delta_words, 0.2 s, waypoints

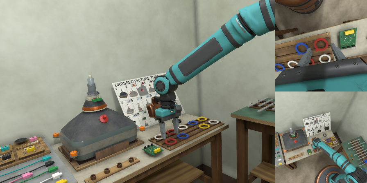R 106 381 871, 0 100 0, -82 0 -57, 65. Camera 433, -2 20 98, 99 10 0

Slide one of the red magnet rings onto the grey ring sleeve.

R right 1 down 8 tipaway 0
